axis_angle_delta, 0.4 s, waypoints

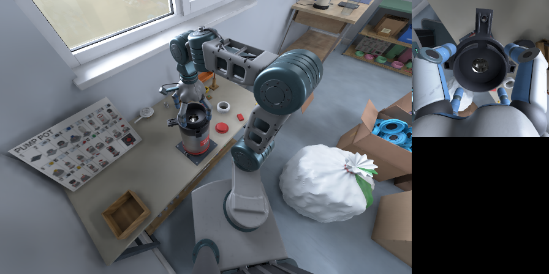R 449 147 313, 0 0 -100, 83 -55 0, 134, tips 0 -77 157, 76 0 158, 0 76 158, -76 0 158. Base. Camera 9 154 785, 53 -8 -84, -14 -99 0

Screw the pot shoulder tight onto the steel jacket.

position: 0.0 0.0 0.0; rotation: 0.00 0.00 1.00 48.5; gripper: 13.5; thumb: 0.0 -0.1 0.0; index: 0.1 0.0 0.0; middle: 0.0 0.1 0.0; ring: -0.1 0.0 0.0
base: 0.0 0.0 0.0
